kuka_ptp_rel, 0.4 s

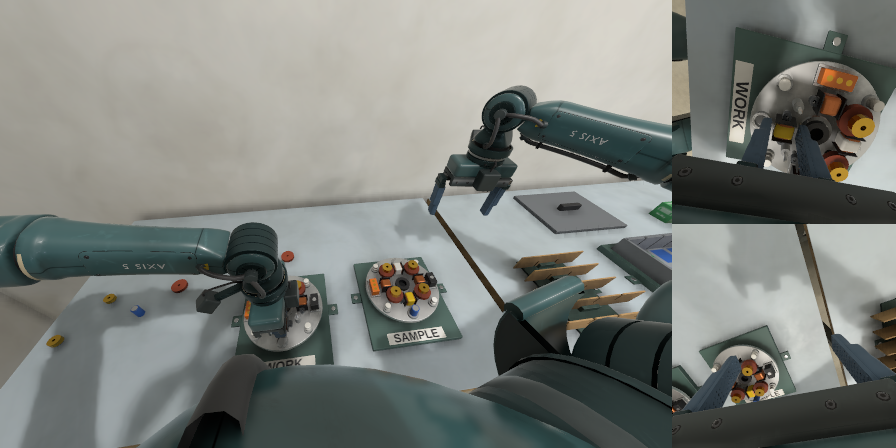R joints 125 84 -119 108 -84 94 -135, 380 -432 976, 1 1 -100, -36 -93 -1, 110. L joints 93 16 -105 115 -94 75 -4, 324 3 861, 0 0 -100, 97 -23 0, 30. Torso joints 362. Base. Camera 107 -29 1295, 69 -26 -68, -35 -94 0

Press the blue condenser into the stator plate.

L: PTP_REL {A1 3.11, A2 0.94, A3 2.10, A4 0.73, A5 4.39, A6 1.56, A7 -1.59}
L: GRIP(34.0)
